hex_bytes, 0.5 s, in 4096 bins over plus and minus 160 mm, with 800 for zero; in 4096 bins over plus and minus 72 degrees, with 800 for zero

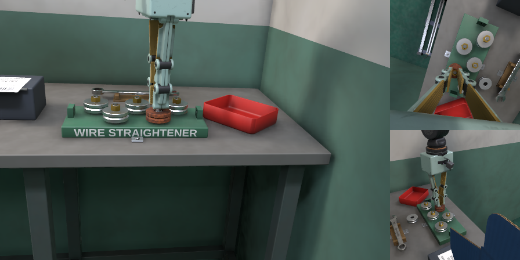R -60 225 738, 0 100 0, -36 0 93, 18. Camera 307, 3 37 93, 100 -7 0

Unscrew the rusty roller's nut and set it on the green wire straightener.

8008008007FE80232CEB3
